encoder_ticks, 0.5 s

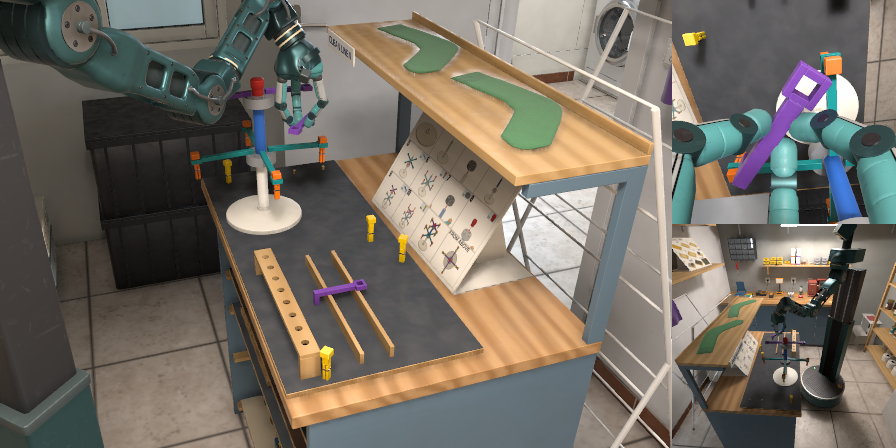R joints -2 50 73 -44 -111 -117, 612 -52 304, -1 -1 -100, -14 99 0, 12, tips 0 -18 153, 11 6 152, -10 6 152. Torso joints 837. Base. Camera -533 -722 834, 77 39 -51, 46 -89 1
2024,2621,2875,1552,783,715,12,0,-18,153,11,6,152,-10,6,152,837,0,0,2048

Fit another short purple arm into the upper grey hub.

1947,2614,3061,1628,818,411,0,0,-10,149,10,1,151,-7,1,150,837,0,0,2048
